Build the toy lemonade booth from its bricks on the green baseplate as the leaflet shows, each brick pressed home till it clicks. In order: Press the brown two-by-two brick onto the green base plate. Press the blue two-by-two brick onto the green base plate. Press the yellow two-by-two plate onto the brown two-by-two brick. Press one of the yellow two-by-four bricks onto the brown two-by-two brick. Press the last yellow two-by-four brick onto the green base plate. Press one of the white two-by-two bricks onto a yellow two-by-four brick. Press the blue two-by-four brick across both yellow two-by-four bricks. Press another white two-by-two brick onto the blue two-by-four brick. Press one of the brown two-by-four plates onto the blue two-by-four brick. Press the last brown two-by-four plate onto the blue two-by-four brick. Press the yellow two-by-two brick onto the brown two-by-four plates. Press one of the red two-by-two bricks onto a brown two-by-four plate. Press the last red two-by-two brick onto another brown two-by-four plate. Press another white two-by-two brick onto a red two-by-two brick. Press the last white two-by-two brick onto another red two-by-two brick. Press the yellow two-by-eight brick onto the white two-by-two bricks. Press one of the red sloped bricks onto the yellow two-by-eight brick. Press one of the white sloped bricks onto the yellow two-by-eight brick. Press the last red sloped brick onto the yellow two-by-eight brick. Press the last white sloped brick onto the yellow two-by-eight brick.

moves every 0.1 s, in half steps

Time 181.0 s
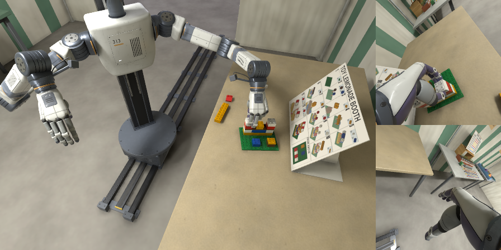C549 R397642373500600500544500410096t515488623i521606624m504606625r487607622l472604602e322642415 L561687416499600500501500600026t516475624i524435626m507434625r490457556l478458551e545659517

L500516500
L500524500
L502528501
L502528501
hold
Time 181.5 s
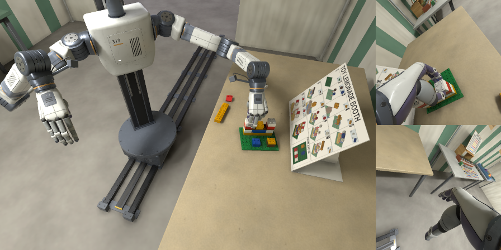C549 R397641373500600500544500410096t515488623i521606624m504606625r487607622l472604602e322642415 L561688416499600499501501600026t516475624i524435626m507434625r490457556l478458551e545659517

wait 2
L500512500502500501500t502485496i498508498m499507498
L498504499500500500500t500499500i500501500m500501500
L498500499t500502500i500498500m500498500
L500496500t500503500i500496500m500496500
L500484500t500508500i500487500m500489500r500501502l500501501
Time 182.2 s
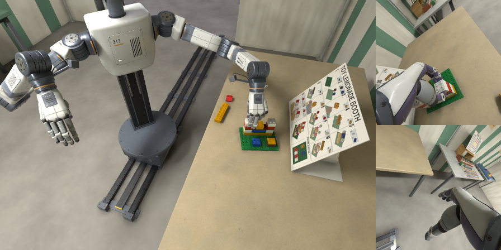C549 R397642373500600500544500410096t515488623i521606624m504606625r487607622l472604602e322642415 L561688415499600499501501600031t515478624i524433626m507432625r490457556l478458551e545659517

L499470502t500512500i500485500m500487500r501503503l501502505
L494458506499494502500t500507500i500490499m500491500r500502506l500501503
L489456514500484500500t500502500i500497499m499496500r500501504l501501505
L478466529500474500500l501501504
L469480540500466500500r500500502e513490552
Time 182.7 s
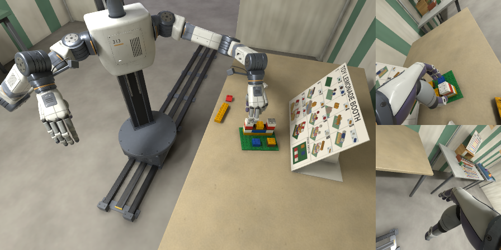C549 R397642373500600500544500410096t515488623i521606624m504606625r487607622l472604602e322642415 L559679418499600498491502600053t515487624i524419625m506419625r490460562l479460557e546657520

L463496545500462500500r500500502l500500502
L463504545500460500500r500500502
L463512545502460501500r500500502l500500501
L466514545502460501500r500500502
L466516545502460501500r500500502
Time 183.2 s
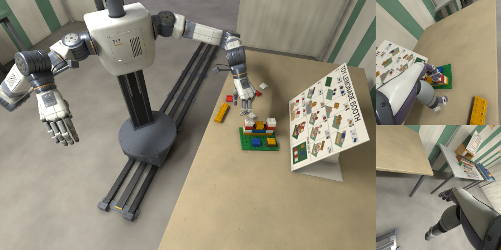C549 R397642373500600500544500410096t515488623i521606624m504606625r487607622l472604602e322642415 L550680430500600498458502591053t515487624i524419625m506419625r490460565l478461559e548656532

L466518545502460501500
L464518544502460501500
L465522542502460501500
L466526540502460501500
L467530538502460501500
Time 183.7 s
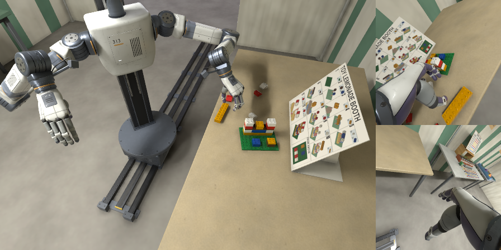C549 R397642373500600500544500410096t515488623i521606624m504606625r487607622l472604602e322642415 L541685441500600499430501571053t515487624i524419625m506419625r490460566l478461559e548658536

L471534536503460499500
L474540531503462499500
L482540522500466500500
L486540515500472500500
L493534507502482501500
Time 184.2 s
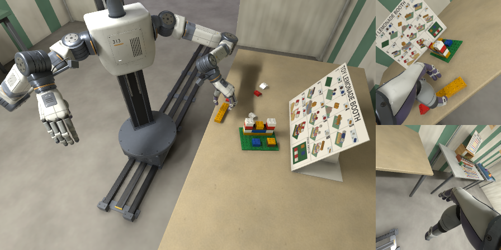C549 R397642373500600500544500410096t515488623i521606624m504606625r487607622l472604602e322642415 L535694447500600499411501546053t515487624i524419625m506419625r490460566l478461559e546663535

L497528505e498504496
L499516502
L500506500500498500500
hold
L500500500500500500500
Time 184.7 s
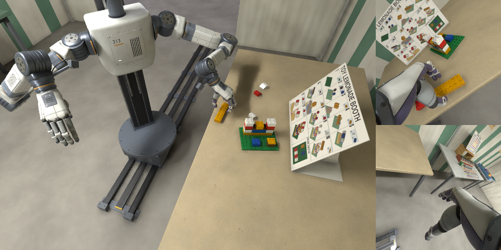C549 R397642373500600500544500410096t515488623i521606624m504606625r487607622l472604602e322642415 L535698448500600499409500542053t515487624i524419625m506419625r490460566l478461559e546664534

hold
L500510500t500495500i500505500m500505500
L502528501
L502538501t500495500i500505500m500505500
L502536501t500496500i500504500m500505500
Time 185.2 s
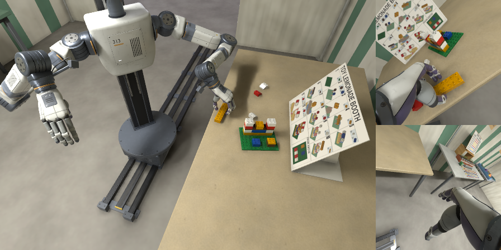C549 R397642373500600500544500410096t515488623i521606624m504606625r487607622l472604602e322642415 L535703448500600500409500542042t515482624i524425625m506425625r490460566l478461559e545665535

L500522500t500496500i500504500m500505500
Lt500496500i500504500m500505500
Lt500496500i500504500m500505500
L500502500t500496500i500504500m500505500
Lt500495500i500504500m500505500
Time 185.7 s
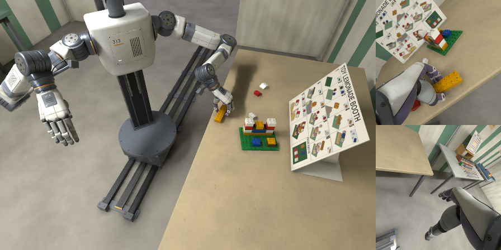C549 R397642373500600500544500410096t515488623i521606624m504606625r487607622l472604602e322642415 L535705448500600499409500542030t515477625i524431625m506432625r490460566l478461559e545666536

Lt499500500i500504500m501500500
L501490498i500504501m500499500
L501474498t501487497i499504499m500507498r500500499l500500499
L506458494500508500500t503473492i498509497m499513495r500500497l500500497
L513452489500520500500t504464486i497514494m499517493l501500497
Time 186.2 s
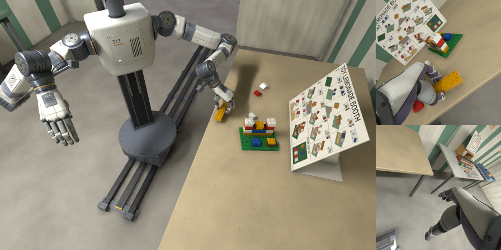C549 R397642373500600500544500410096t515488623i521606624m504606625r487607622l472604602e322642415 L536700447500600500411500546026t515474624i524433625m506433625r490460564l478461557e546665535

L524452480500530500500t504466487i498515495r500500497
L533454473500536500500i498516495m499517493r500500497l501499498
L540458466500540500500r500500497l501499498
L544460463500540500500r500500497l500500498
L545466462497540501500t503467488r500500497l500500498
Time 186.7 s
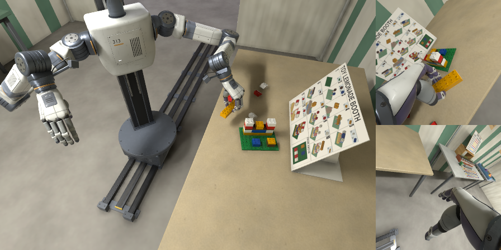C549 R397642373500600500544500410096t515488623i521606624m504606625r487607622l472604602e322642415 L545689440500600500430500571025t516474624i523433625m505434625r490460560l479460554e548659537

L546470460497540501500
L548472459498540499500r500499498l500499498
L548472459500540500500
L548472459499540502500t502467487i499517495r500499498
L548470459497540501500
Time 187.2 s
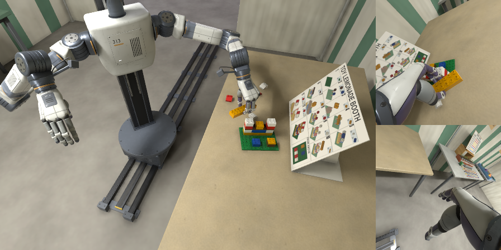C549 R397642373500600500544500410096t515488623i521606624m504606625r487607622l472604602e322642415 L556682430499600500458499591025t516474624i524433625m505433625r490459557l478459552e548656533

L547472458498540499500e500486458
L549474458498540499500r499498499l500499499
L548478459498540499500
L549480458498540499500
L545490462500536500500
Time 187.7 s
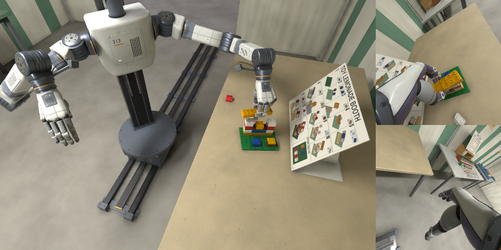C549 R397642373500600500544500410096t515488623i521606624m504606625r487607622l472604602e322642415 L569676419499600499492500600025t515474624i524433625m505433625r490457556l478458551e547653520

L536506468500530500500
L524518480498522499500
L513522489
L504516498
L500510500
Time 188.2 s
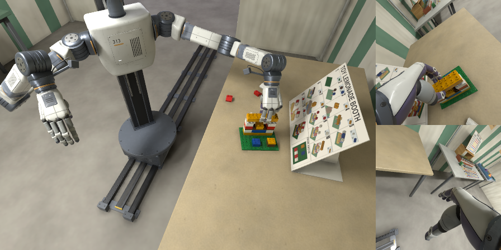C549 R397642373500600500544500410096t515488623i521606624m504606625r487607622l472604602e322642415 L573680415498600499504501600025t515474624i524433625m505433625r490457556l478458551e545653511

hold
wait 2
L501502503t501468487
L501506503500502500500
L501508503
L500508500
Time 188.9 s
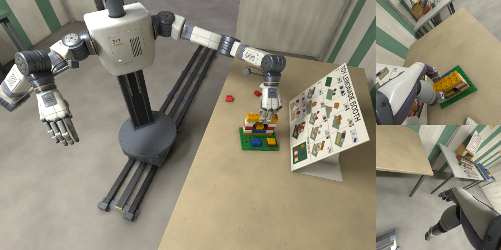C549 R397642373500600500544500410096t515488623i521606624m504606625r487607622l472604602e322642415 L573681416499600499505501600025t514474624i524434625m505433625r490457556l478458551e545653512

L500506500
L500508500
L500514500
L500524500
L500538500t504467488
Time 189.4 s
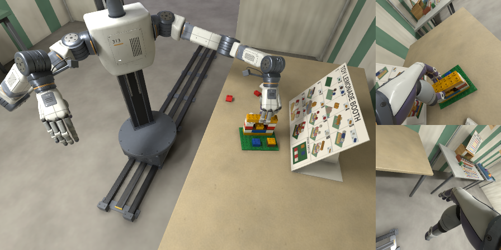C549 R397641373500600500544500410096t515488623i521606624m504606625r487607622l472604602e322642415 L573682416499600498505502600025t514474624i524434625m505434625r490457556l478458551e545654512

L500548500
L500550500t505466487i498515495
hold
hold
hold
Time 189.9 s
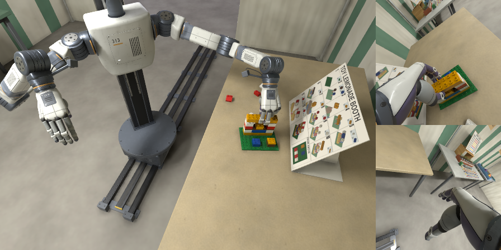C549 R396641373500600500544500410096t515488623i521606624m504606625r487607622l472604602e322642415 L573683416500600497505503600025t513475624i524435625m505434624r490457556l478458551e545655512

L503514499
L503486499
L503474499
L500468500
L496482502
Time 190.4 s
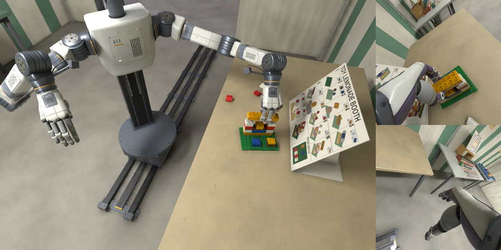C549 R397642373500600500544500410096t515488623i521606624m504606625r487607622l472604602e322642415 L573679416499600499505501600025t514475624i524434625m505434625r490457556l478458551e545653511

L499504502
hold
L503508499
hold
hold
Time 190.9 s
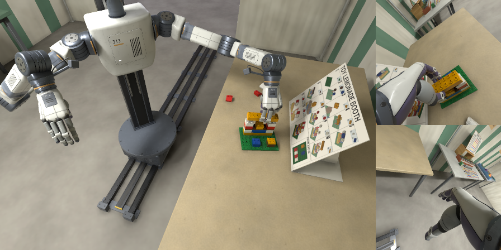C549 R397642373500600500544500410096t515488623i521606624m504606625r487607622l472604602e322642415 L573680416499600499505501600025t514475624i524434625m505434625r490457556l478458551e545653511

hold
L497506498496498495500
L494510499494494494500
L494510499
L498508499498498499500
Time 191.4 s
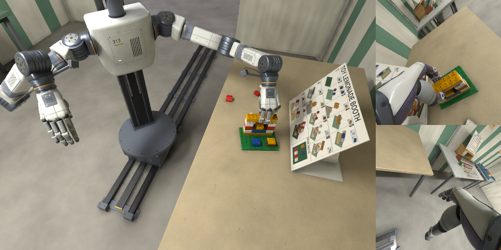C549 R397642373500600500544500410096t515488623i521606624m504606625r487607622l472604602e322642415 L572681415501600496503504600025t514475624i524434625m505434625r490457556l478458551e545655514

L500508500
L500510500
L500514500e501500505
L500522500
L500534500
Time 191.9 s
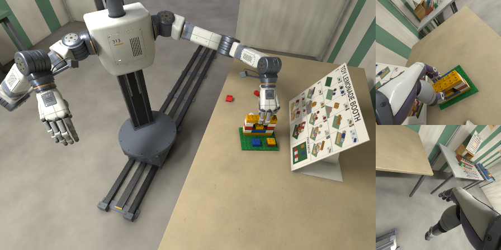C549 R397641373500600500544500410096t515488623i521606624m504606625r487607622l472604602e322642415 L572683415502600495503505600025t514475624i524434625m505434625r490457556l478458551e545655515

L500546500t503466487m500517493
L500546500
Lt505466487m500516494
hold
hold
L500520500502500501500t502482495i499507498m500509497
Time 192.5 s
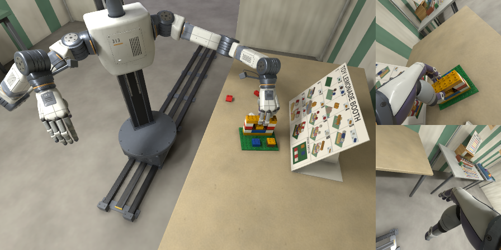C549 R396641373500600500544500410096t515488623i521606624m504606625r487607622l472604602e322642415 L572684415502600494502506600025t514475624i524434625m506434625r490457556l478458551e545656515

L498504499498500499500t499500500i500501500m500501500
L498500499t500502500i500498500m500498500
L498494499t500503500i500496500m500496500
L498480499t501508500i500490500m500490500r500501502l500501501
L498462499m500492500r501503503l501503503
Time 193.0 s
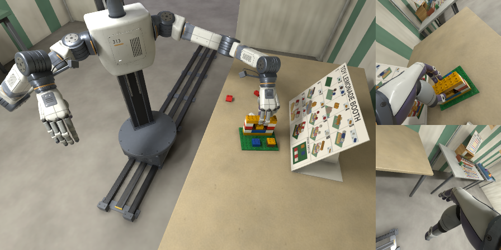C549 R397642373500600500544500410096t515488623i521606624m504606625r487607622l472604602e322642415 L572681415503600494502506600041t514482624i524427625m506426625r490458557l478459552e546656516

L500452500t501504500r500502506l500501504
L500450500t501500500r500501504l500501503
L500466500m501500500r500500503l500499504
Lt501499500r500500502l501501504
L500500500r500500502
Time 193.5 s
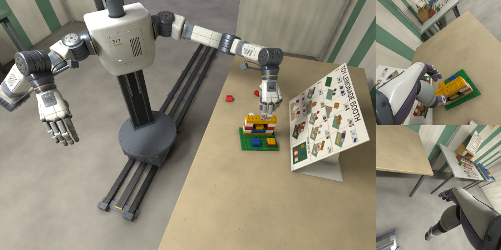C549 R397642373500600500544500410096t515488623i521606624m504606625r487607622l472604602e322642415 L572673415503600493502506600045t515483624i524424625m507424625r490460563l479460558e546652514

Lr500500502l501501502
Lr500500502
Li499499501l500500501
Lt500506501i498491502m499509497
Lt500517501i495481501m498525480
Lt500524500i493477499m499531460r500500501
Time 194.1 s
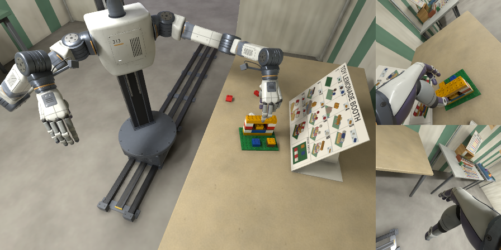C549 R397642373500600500544500410096t515488623i521606624m504606625r487607622l472604602e322642415 L572673415503600494502506600054t515495626i521408627m505444611r490460565l479461560e546652514

Lt500522498i494482497m501518462
Li496490497m501505474
Lm501501489
Lm500501495
hold
Lm500500499
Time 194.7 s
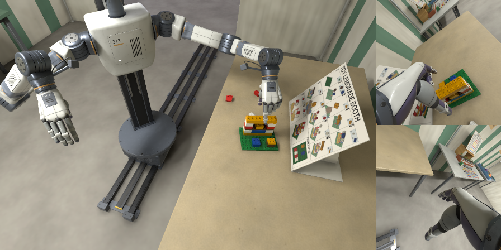C549 R397642373500600500544500410096t515488623i521606624m504606625r487607622l472604602e322642415 L572673415503600494502506600071t515512623i515397625m506456575r490460566l479461560e546652514

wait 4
L502490513499504502500t500487502i500508501
L507482527499510502500t500484500i500512501
L513492552497520501500t500486498i500510500
L516512570497530501500t500491492i500505497
L518528581499536502500t501489485i500507488
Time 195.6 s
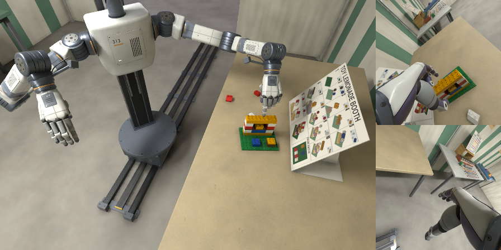C549 R397642373500600500544500410096t515488623i521606624m504606625r487607622l472604602e322642415 L574672424501600492515508599045t515494621i515411625m506456575r490460566l479461560e548653521

L521534585499538502500t501490486i501511482
L520538587498538503500t501492491i501510486
L519536584498538503500t500496496i500503493
L520538587498538503500t500496498i500503498e503500542
L521538585499538502500t500497499i500501499
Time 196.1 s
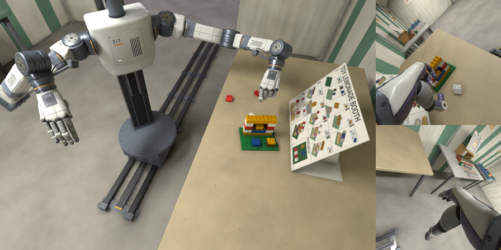C549 R397642373500600500544500410096t515488623i521606624m504606625r487607622l472604602e322642415 L578681445497599490545510588027t516482606i516423607m506456575r490460566l479461560e549655534

L520540587499538502500t500492499i501506499m500500498r500500498l500500498
L519538584498538503500t500499500i500503500m500500499r500499500l500500499
L519538584500538504500t500494499i501507498m500500497r500499498l500500498
L519538584501538503500t500504501i500499501m500500501r500500501l500500501
L519540584501538503500
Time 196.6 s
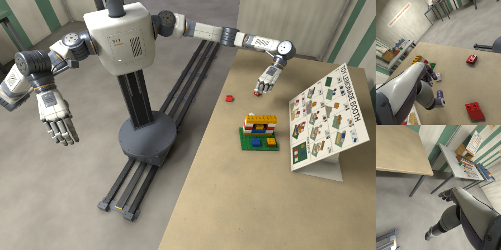C549 R397642373500600500544500410096t515488623i521606624m504606625r487607622l472604602e322642415 L583691467491599491571513569018t516476606i517430606m506456573r490459565l478461558e549655539

L518540581501538503500
L517538571501534503500
L512534557501528503500i500499500
L508528537502520501500
L505522522502512501500
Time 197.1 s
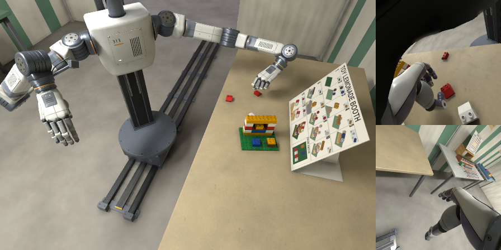C549 R397642373500600500544500410096t515488623i521606624m504606625r487607622l472604602e322642415 L587699483487599493586515548024t517480607i517426608m506456574r490460566l478461559e549655537

L501512510
hold
L500500500
hold
hold
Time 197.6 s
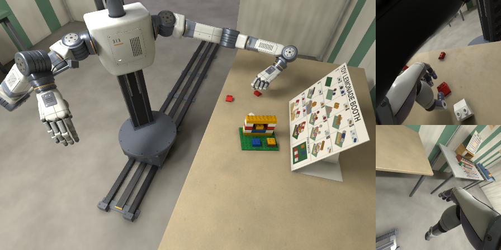C549 R397642373500600500544500410096t515488623i521606624m504606625r487607622l472604602e322642415 L587701484487599494587515546024t517480607i517426608m506456574r490460566l478461559e549656536

L499520497
L499536497498500499500
L498542499
L500534500
L500524500
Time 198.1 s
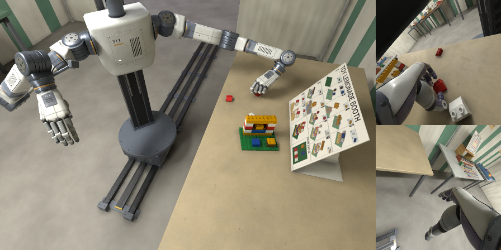C549 R397642373500600500544500410096t515488623i521606624m504606625r487607622l472604602e322642415 L587708484487599493587515546024t517480607i517426608m506456574r490460566l478461559e548658535

L500516500
hold
L500506500
hold
Lm500501501
Lm500501502
Lt500494500i500505500m500500501
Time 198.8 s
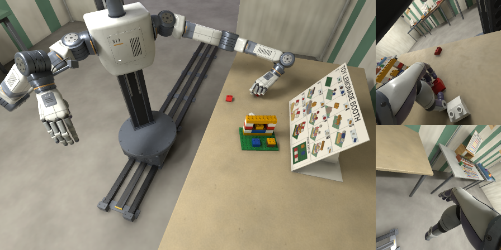C549 R397642373500600500544500410096t515488623i521606624m504606625r487607622l472604602e322642415 L587709484487599492588515546024t517480607i517426608m506457573r490460566l478461559e548659535

hold
Li501505500
Lt500502499i501505500
Li500501500
Lt500497498i500503498r500500499l501500499
